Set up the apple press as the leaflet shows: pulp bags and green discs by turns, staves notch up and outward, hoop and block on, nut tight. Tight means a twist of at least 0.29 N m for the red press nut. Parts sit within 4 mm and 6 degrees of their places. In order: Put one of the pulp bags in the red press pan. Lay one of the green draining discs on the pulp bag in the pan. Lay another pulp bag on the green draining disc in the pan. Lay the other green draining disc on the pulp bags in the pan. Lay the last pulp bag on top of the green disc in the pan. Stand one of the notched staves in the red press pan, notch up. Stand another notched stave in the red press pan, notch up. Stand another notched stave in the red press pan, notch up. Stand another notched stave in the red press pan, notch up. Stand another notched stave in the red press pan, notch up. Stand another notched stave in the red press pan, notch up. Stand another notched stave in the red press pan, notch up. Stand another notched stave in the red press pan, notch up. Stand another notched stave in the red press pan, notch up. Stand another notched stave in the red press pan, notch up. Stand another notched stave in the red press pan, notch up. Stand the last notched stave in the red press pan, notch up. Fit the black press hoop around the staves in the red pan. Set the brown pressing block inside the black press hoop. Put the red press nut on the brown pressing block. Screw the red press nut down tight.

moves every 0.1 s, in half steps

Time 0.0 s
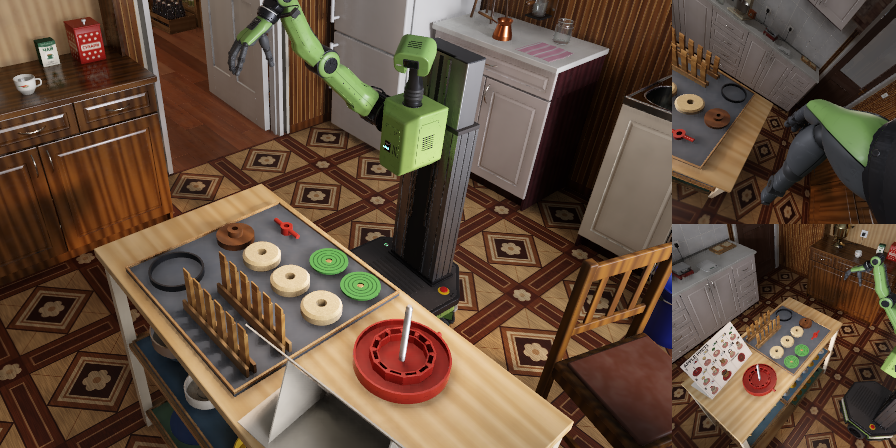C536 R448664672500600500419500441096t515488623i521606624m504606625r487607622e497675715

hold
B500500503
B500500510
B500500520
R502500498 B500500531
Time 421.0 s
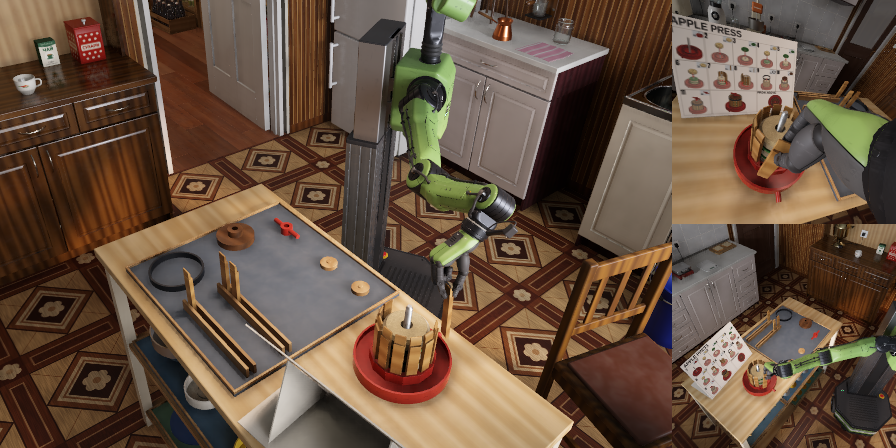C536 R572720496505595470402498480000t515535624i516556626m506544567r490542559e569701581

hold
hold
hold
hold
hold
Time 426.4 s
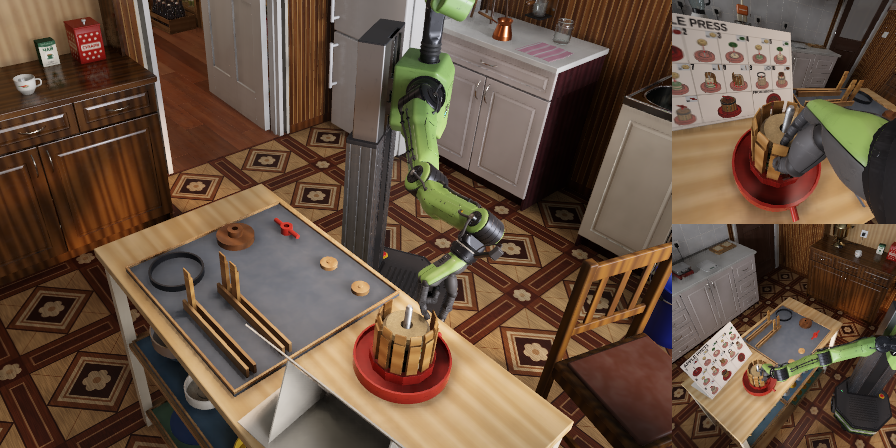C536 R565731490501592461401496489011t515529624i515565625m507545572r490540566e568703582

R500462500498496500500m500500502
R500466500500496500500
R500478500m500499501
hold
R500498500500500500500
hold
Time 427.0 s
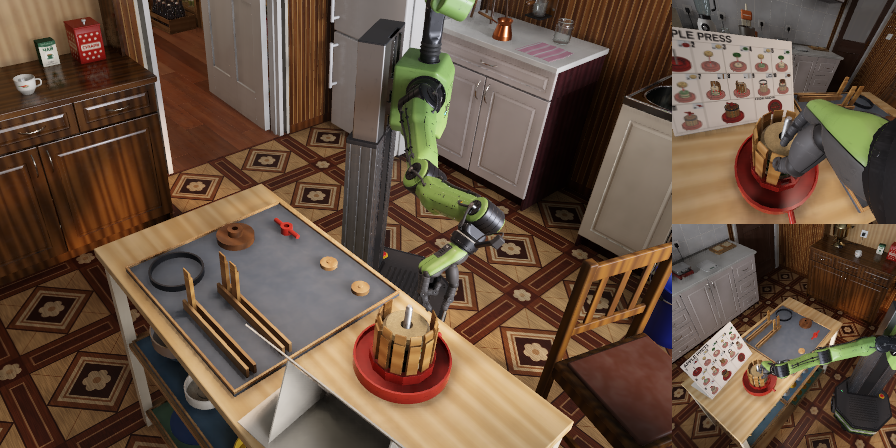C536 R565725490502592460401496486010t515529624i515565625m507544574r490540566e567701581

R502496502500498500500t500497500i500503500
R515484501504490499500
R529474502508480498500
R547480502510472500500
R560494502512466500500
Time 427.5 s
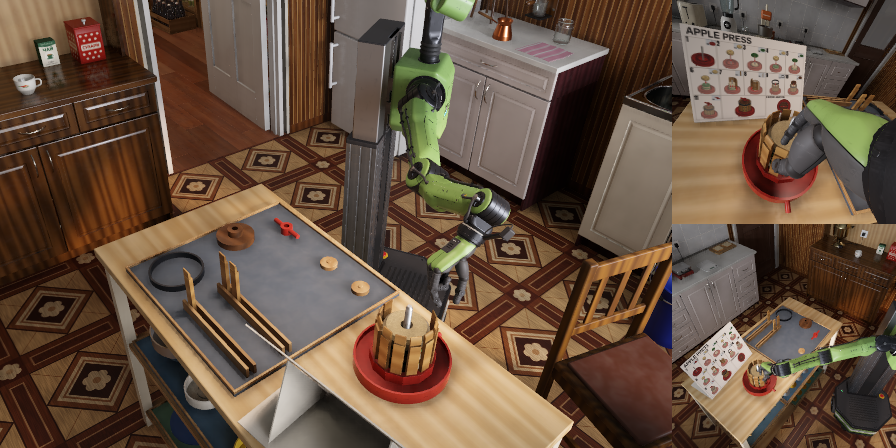C536 R573721491508594467404498471015t515526624i516568625m507544574r490540566e569700581

R569508500514464499500
R572514501514464499500
R574514503512464500500
R574508503511462502500
R575506505509462502500
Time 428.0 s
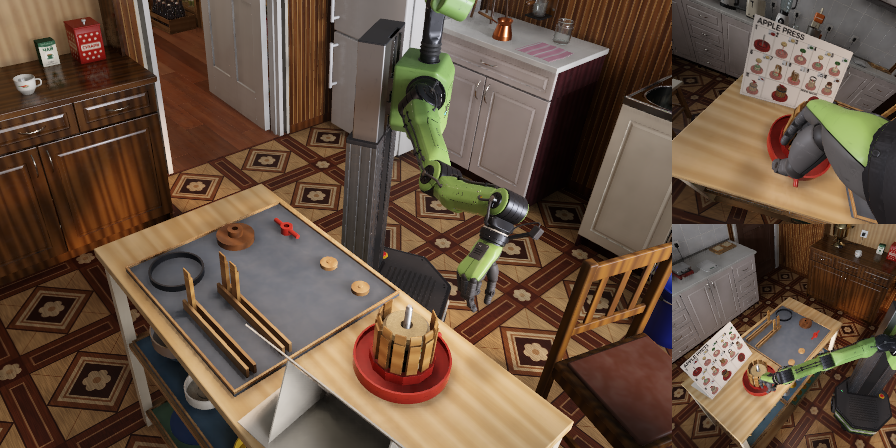C536 R590724492516597481417502444015t515526624i516568625m507544574r490540566e577701581

R577504504508462500500
R577500506506462501500
R577496508504462501500
R578492510505462503500
R576490511503460504500
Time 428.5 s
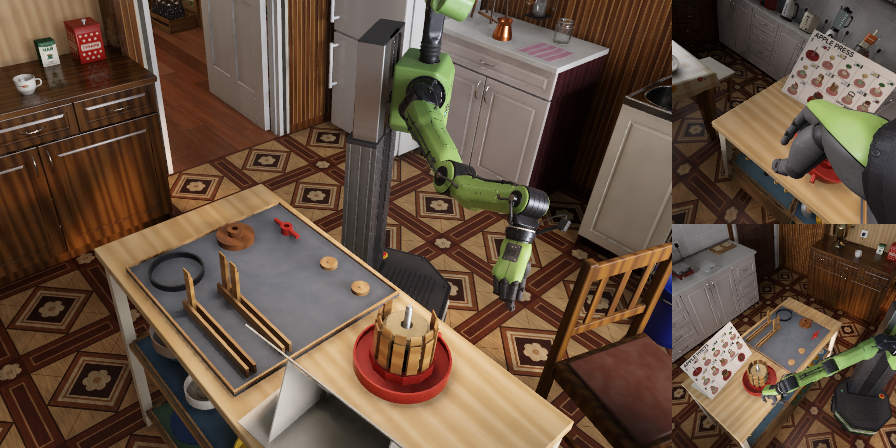C536 R612724495518598494444505417015t515526624i516568625m507544574r490540566e587701582

R576486511501460504500
R576484513500462502500
R577480515498462502500
R577478517496462503500
R577474517496462503500
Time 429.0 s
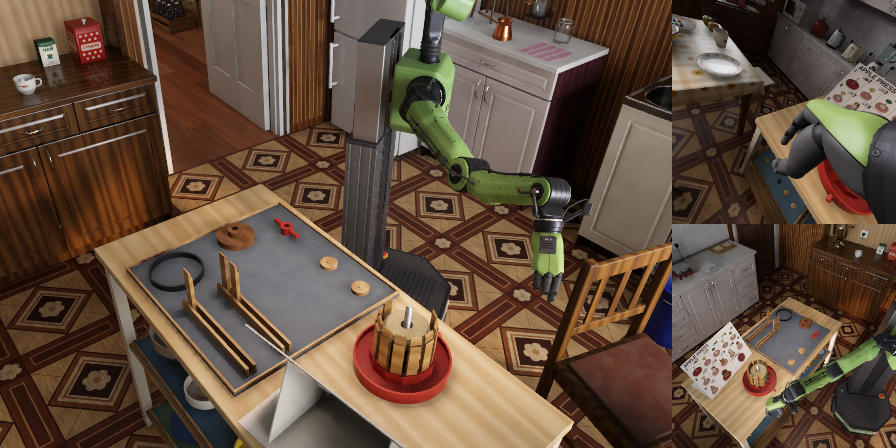C536 R632719499516599499476503403015t515526624i516568625m507544574r490540566e597698584

R575472517495462503500
R574468519493462506500
R570466520493464506500
R559468516493470504500
R544476513495476503500
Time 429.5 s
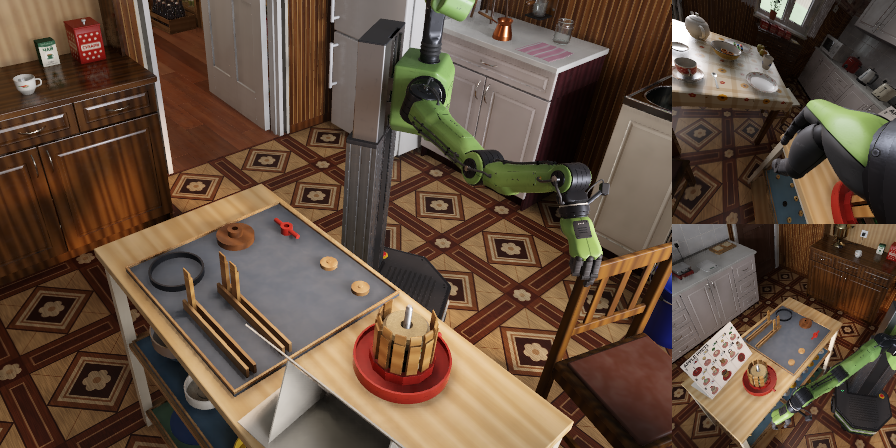C536 R648712503513599498505497400015t515526624i516568625m507544574r490540566e605694587

R524486507
R509494502498496500500
hold
hold
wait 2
B500500498
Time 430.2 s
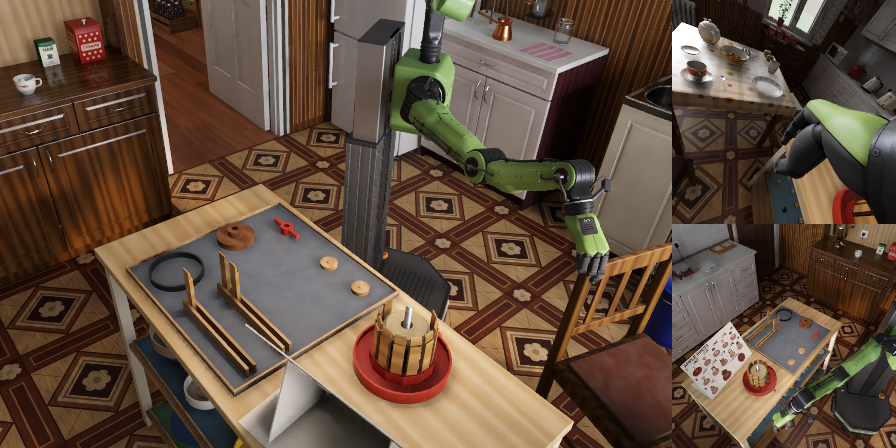C536 R651710504512599497511496401015t515526624i516568625m507544574r490540566e607693588

B498500490
B496500479
R496498499 B494500467
R493498497 B493500457
B491500448
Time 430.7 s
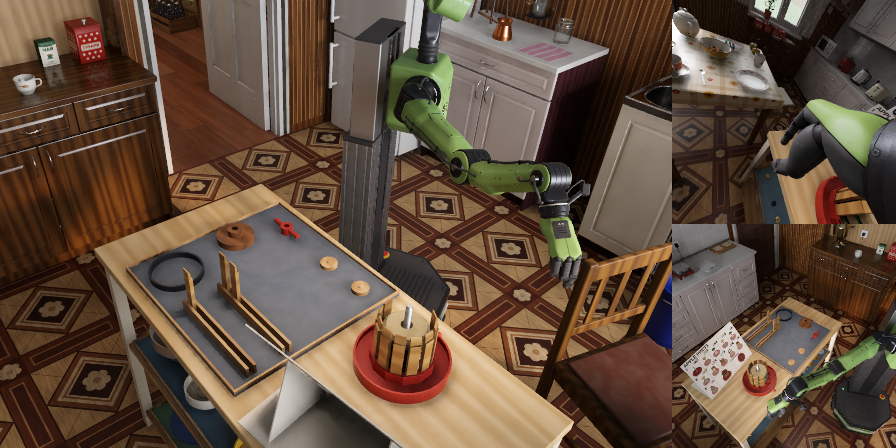C536 R630710498512599496502496400015t515526624i516568625m507544574r490540566e594693586

B489501440
R498498500 B487501432
B487501426
B486501422
R500500500 B485501419
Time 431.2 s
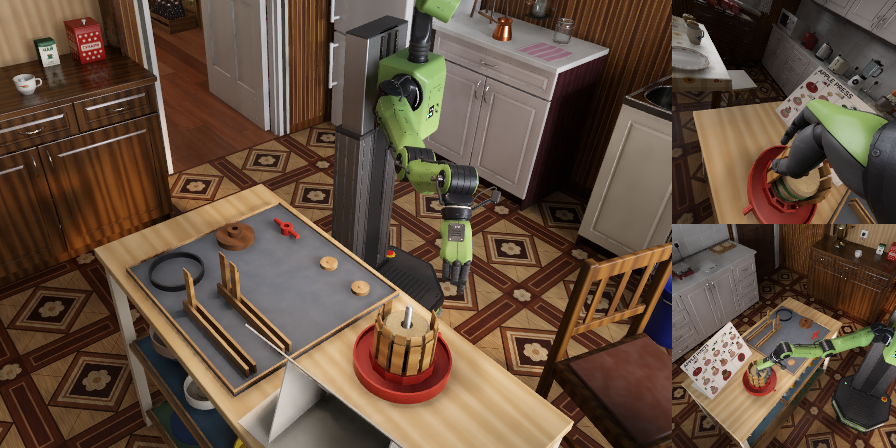C536 R570710493510599493477496403015t515526624i516568625m507544574r490540566e556692587

B485501418
B485501417
B485501418
B486501422
B487501426
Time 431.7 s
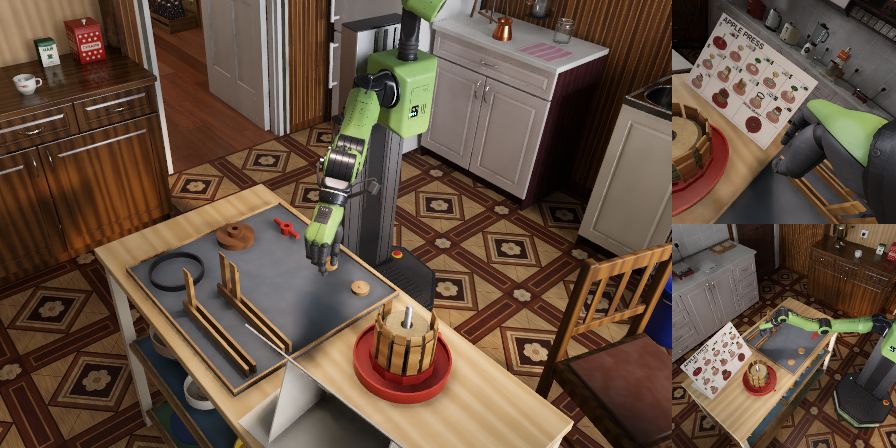C536 R499711506508599490450496414015t515526624i516568625m507544574r490540566e514692600

B488501432
B489501440
B491501449
R504498499 B493501459
R506500499 B494501469
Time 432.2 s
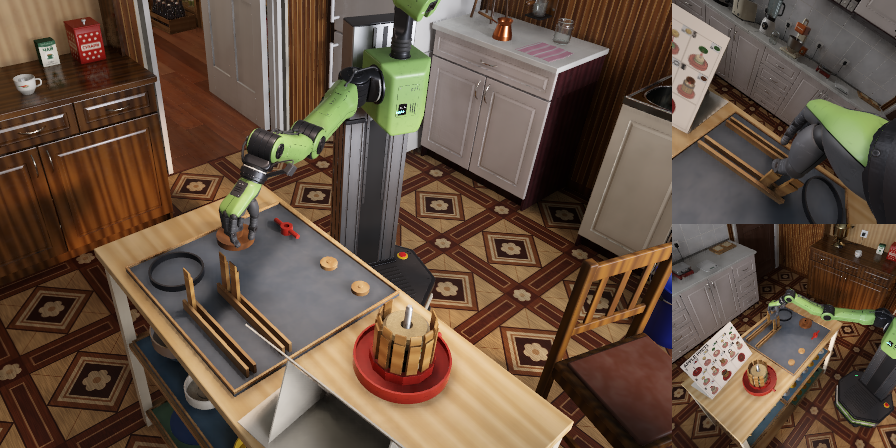C536 R453710528506599489433496426015t515526624i516568625m507544574r490540566e487692616

R506500499 B496500480
R504500499 B498500490
R506500499500500500500
hold
hold
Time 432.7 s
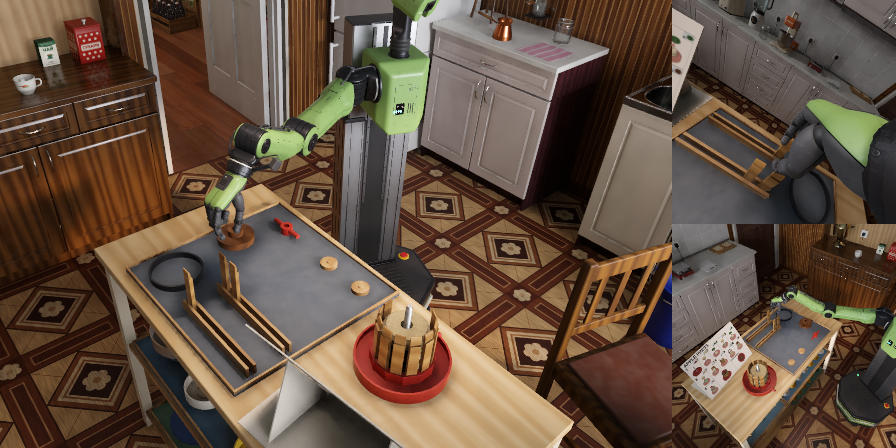C536 R446710533505599489430496428015t515526624i516568625m507544574r490540566e483693620

hold
hold
hold
hold
hold
hold
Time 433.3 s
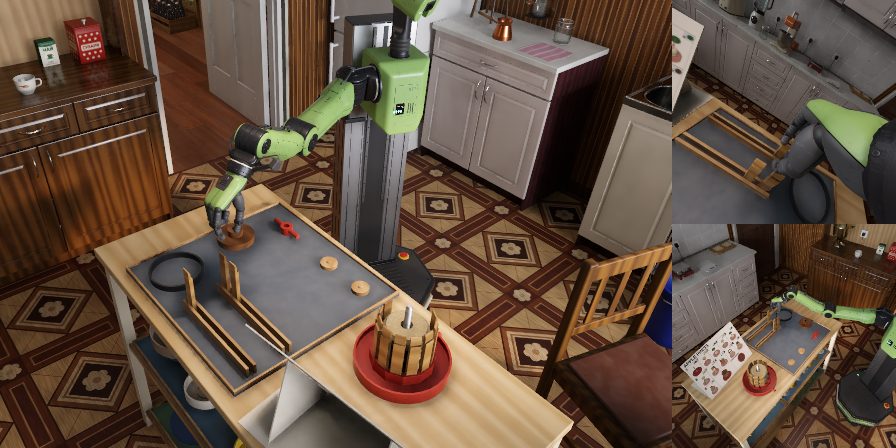C536 R446710533505599489430496429015t515526624i516568625m507544574r490540566e483693620

R503520495500502500500
R504542491500504500500
R506556489502506500500
R504556489500506500500
R503556493500506500500
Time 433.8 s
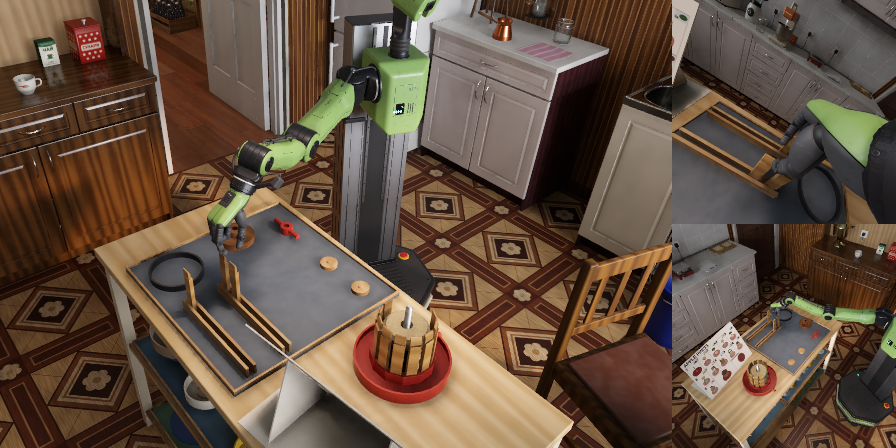C536 R447722530505599489427496431015t515526624i516568625m507544574r490540566e484697620

R503556495500506500500
R503554495
R502550498502504500500
R500544500
R500536500500502500500
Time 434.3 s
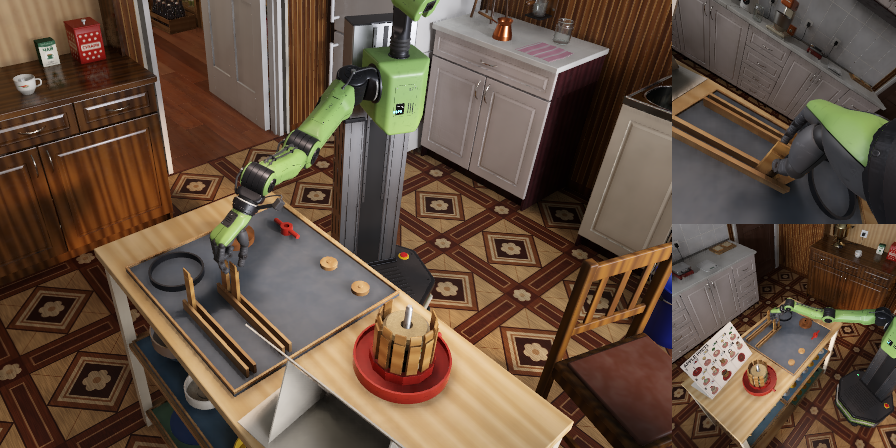C536 R447735530505599490425497434015t515526624i516568625m507544574r490540566e485703621

R502522500
hold
R502502502500500500500m499500501
Rt500504500i500497500
Rt500505500m500500501
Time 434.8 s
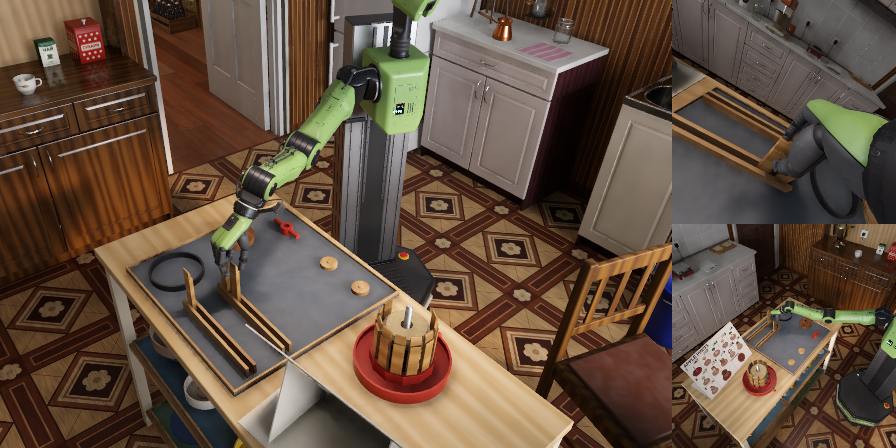C536 R448737530505599490424497435014t515527624i516567625m506543573r490540566e485704621

Ri500496500
Rt500504500i500496500
Rt500504500i500496500
Ri500496500
Rt500504500i500496500
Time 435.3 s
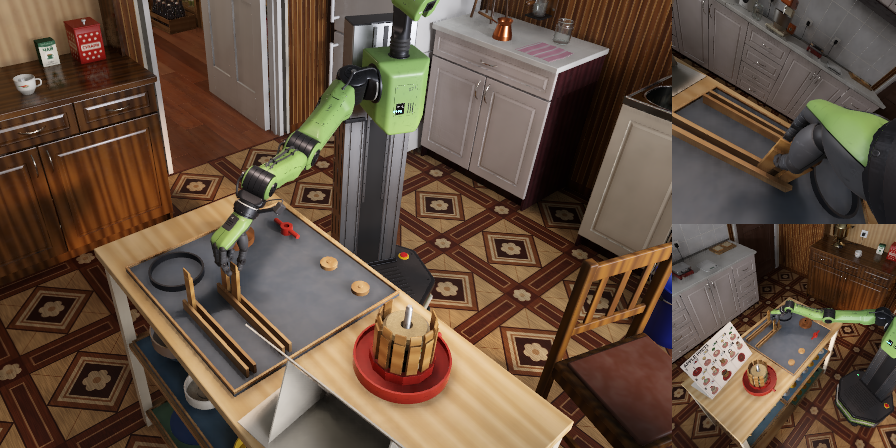C536 R448737530505599490424497435003t515534624i516561625m507543573r490540566e485704621

Rt500504500i500496500
Rt500504500i501496500
Rt500499500i501496500
Rt500503499i500498499
Rt500508498i500494498m500500499r500500499
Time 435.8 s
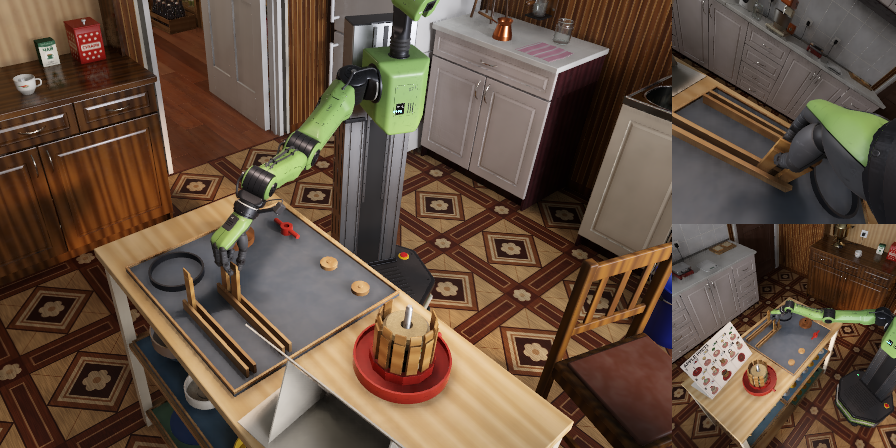C536 R448737530505599490424497435000t515535625i516557625m507543573r490540566e485704621

Rt501513496i501491496m500500497r500500497
Ri502490496
R500500500t501512496i502489496m500500497r500500497
Rt501507498i501492498m500500497r500500497
Rt501504499i501495499m500500497
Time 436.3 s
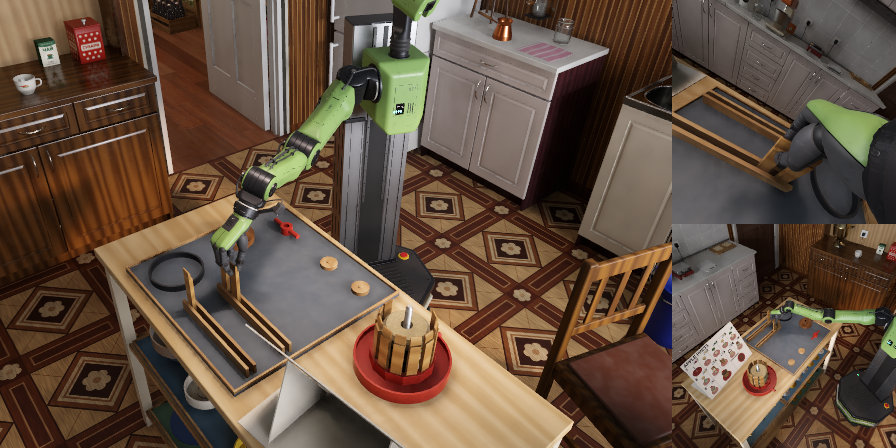C536 R448737530505599490424497435000t515537624i516557625m507544569r490540561e485704621

Rm500500497r500501498
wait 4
R500502500
hold
hold
R500488500i500495498
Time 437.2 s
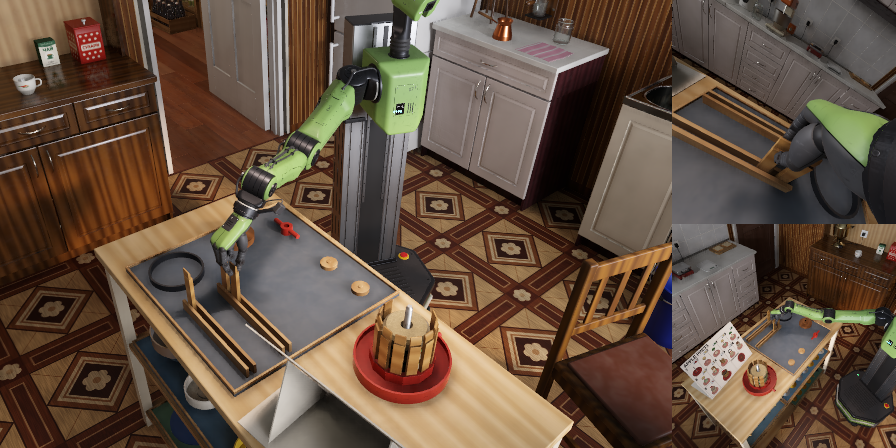C536 R447737530505599490424497435000t515537624i516558626m507544567r490541560e485704621

R500474500500498500500
R500460500498498500500
R500456500498496500500
R500464500
R500476500
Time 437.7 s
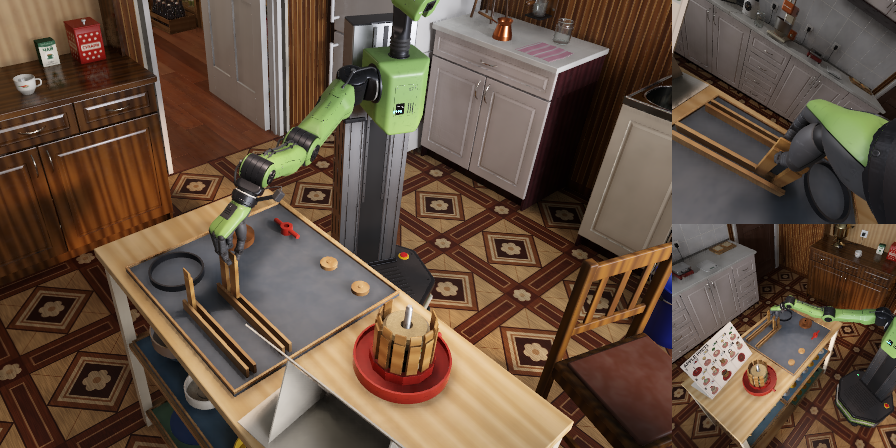C536 R447728530505599489426496433000t515536624i516558625m507544567r490541560e484700620

R500490500500500500500
hold
R500498500
hold
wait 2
R506490509500508498500
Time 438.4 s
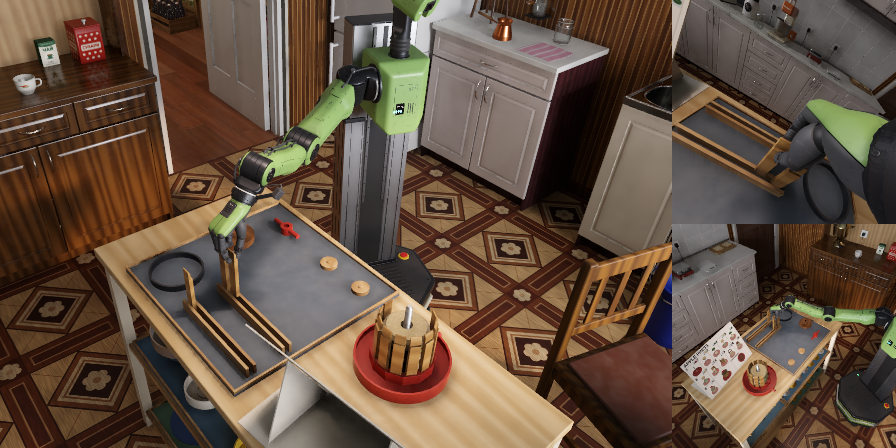C536 R447727530505599489426496433000t515536624i516558625m507544567r490541560e484700620

R512480518497516496500
R520472528497522495500
R526468537494526493500
R534468546494528493500
R540470553494528493500t501507498i501494498r500501499
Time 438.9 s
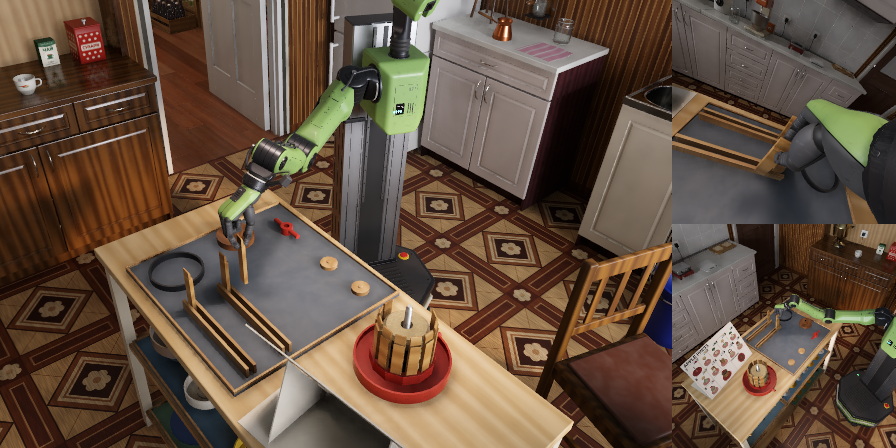C536 R453720537507598483414497449000t515536624i516558625m507544567r490541560e482708623

R542474557494528493500t501508498i501492498m500501498r499501498
R543480558495528495500t501510497i501491497
R537486551495522497500i502490497m500500497r500501498
R527492541497516496500t502511496i502489496m500500498r500501498
R515496523500510498500
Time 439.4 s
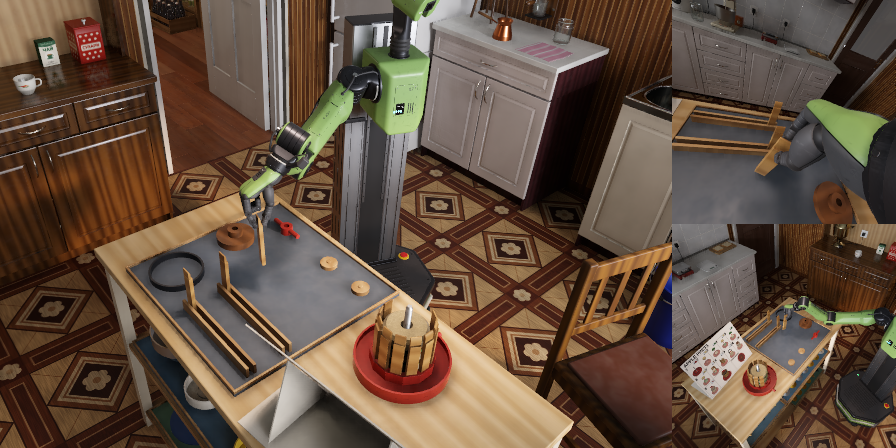C536 R462715550506597476405498468000t516537624i516557625m507545564r490543557e480716627

hold
Rt501508498i501493498m500500499
Rt500505499i500496499m500500501r500500501
Rr500499502
R502500500500500500500m500499503 B503500508
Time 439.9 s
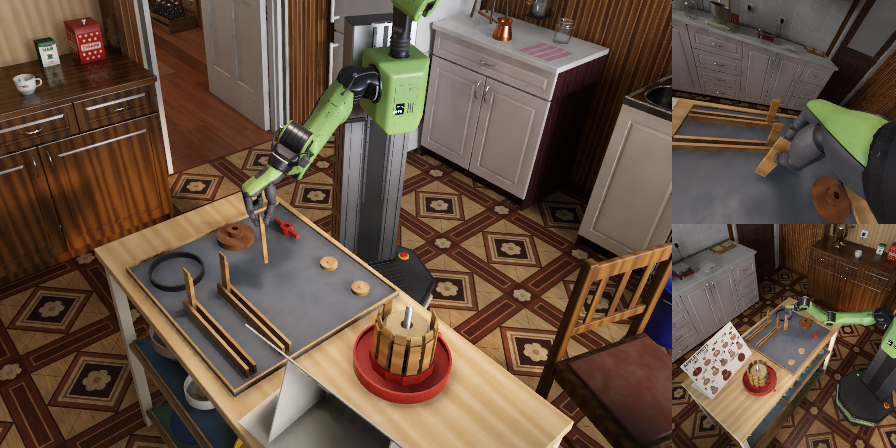C536 R463715551506597476405499469000t516537625i516558626m507545564r490543557e480716627

Rt501505498r500499502 B508500522
B514500538
R507502494 B518501552
B522501564
B525502571
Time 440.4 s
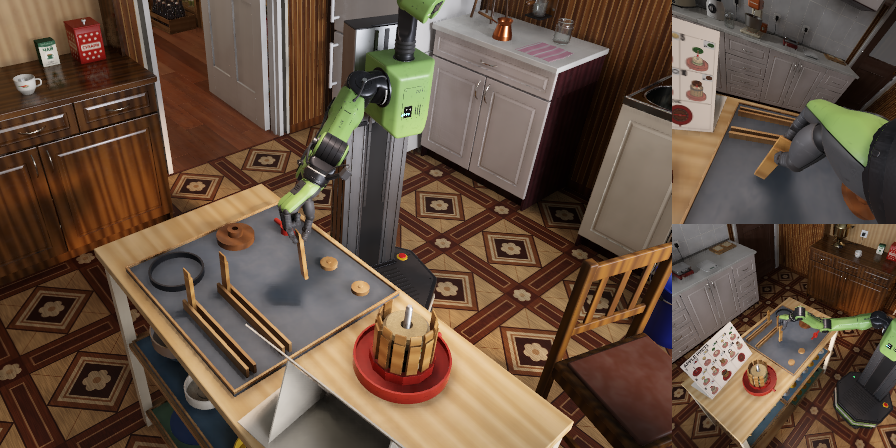C536 R493715533510597478410499456000t516537624i516558626m507544566r490542559e498716611

B527502574
R504500499 B527502574
B526502569
B523501563
R498496502 B519501552
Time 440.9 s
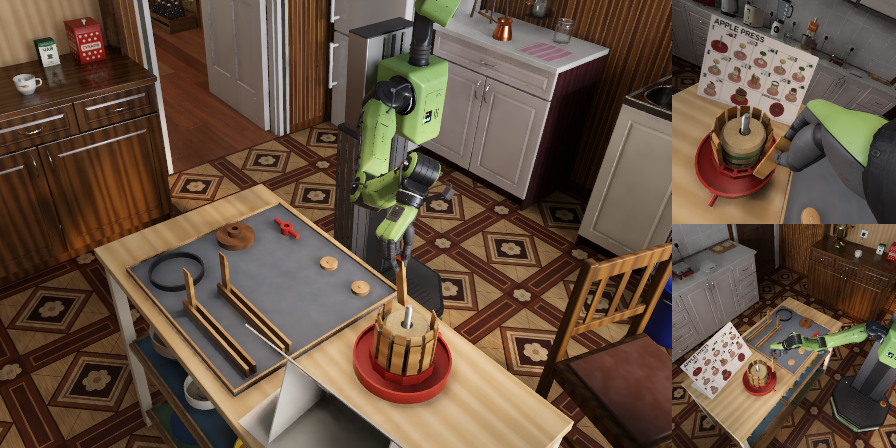C536 R551716511515597481425499434000t516537624i516558626m507544566r490542559e536717588

R496496503500500500500 B514501539
B509500524
R496498501
R494498501
R496498501
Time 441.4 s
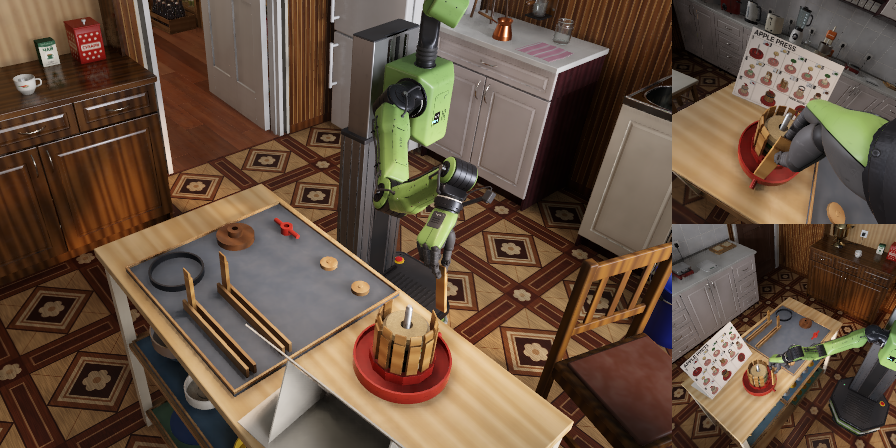C536 R569715508516597482430499429000t516537624i516558626m507544566r490542559e548716583

hold
hold
hold
hold
hold
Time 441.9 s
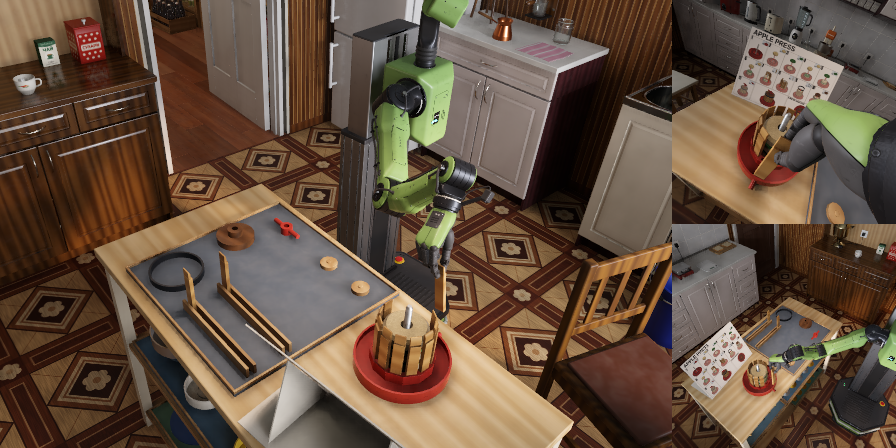C536 R568715508517597482430499429000t516537624i516558626m507544566r490542559e548716583

hold
hold
Rt500504499i501494498m500500501
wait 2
R490506492498504500500
R475516479494508501500
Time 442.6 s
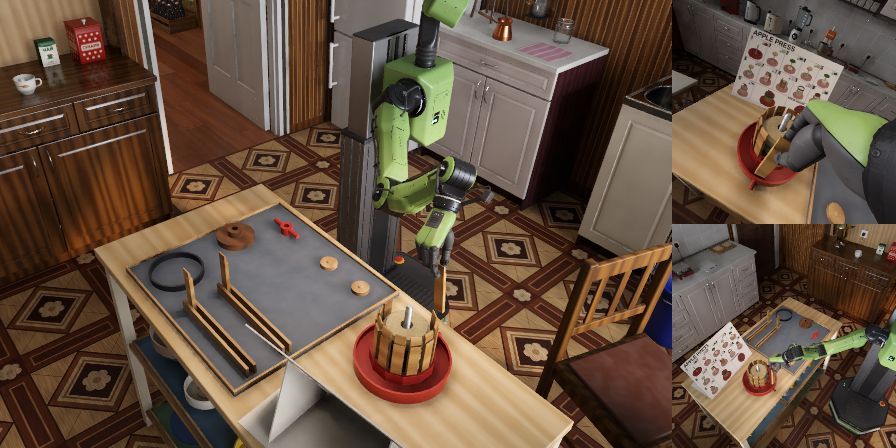C536 R568716507517597482429499429000t515536624i516557625m507544567r490542559e547716583

R463530469490510502500
R462540467490510502500
R470542476492508502500
R483536485494506501500
R490528492
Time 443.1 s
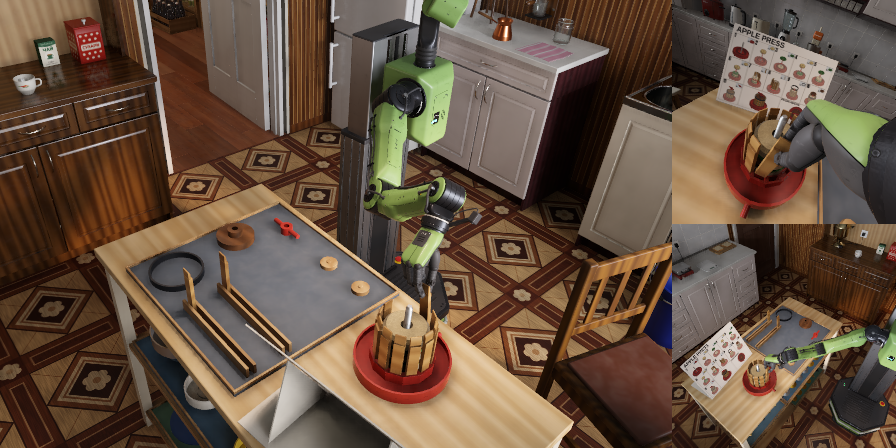C536 R560724501513596474424493435000t515536624i516557625m507544567r490542559e542720585

R495518495
R498508498500500502500
hold
R500500502500500500500
hold
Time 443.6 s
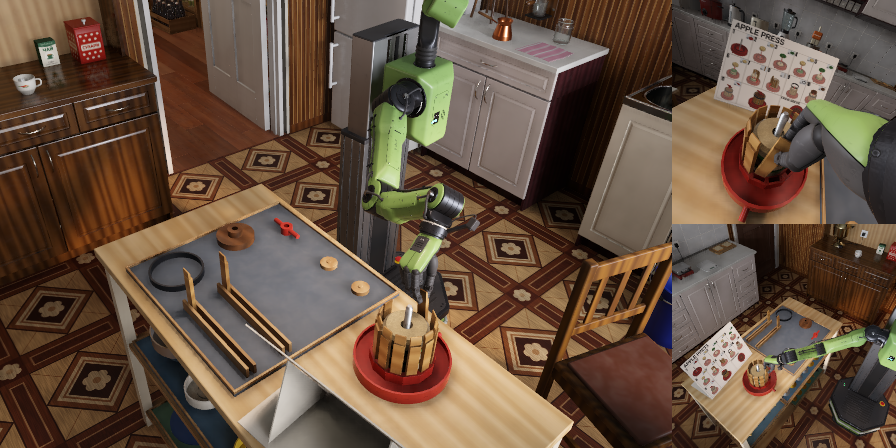C536 R559727500512596474424492436000t515536624i516557625m507544567r490542559e541721585

hold
hold
R502500500502502498500
hold
R502500500502502498500
